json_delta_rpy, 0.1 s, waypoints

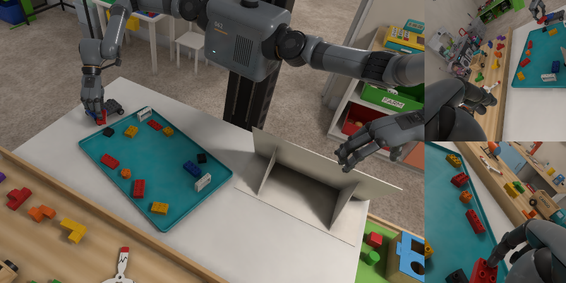R 557 -279 863, 2 2 -100, 80 60 2, 20, tips 15 21 123, 26 71 124, 6 45 63, -14 43 57. L 461 560 1161, 0 0 -100, -62 78 0, 96, tips 17 13 122, 29 -106 123, 6 -107 125, -18 -107 121. Base. Camera 1008 502 1607, -59 -36 -72, -59 80 8

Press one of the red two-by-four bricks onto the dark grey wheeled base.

{"right": {"position": {"x": -25.6, "y": -19.8, "z": 1.9}, "rotation": {"roll": -0.1, "pitch": 0.7, "yaw": 9.5}, "grip": 0.05, "thumb": {"thumb_x": 3.0, "thumb_y": 16.0, "thumb_z": -4.0}, "index": {"index_x": -1.0, "index_y": -16.0, "index_z": -4.0}, "middle": {"middle_x": 0.0, "middle_y": 0.1, "middle_z": 0.9}, "ring": {"ring_x": 0.1, "ring_y": 0.0, "ring_z": -0.1}}, "left": {"position": {"x": 0.0, "y": 0.0, "z": 0.1}, "rotation": {"roll": 0.3, "pitch": 0.2, "yaw": 0.0}}}
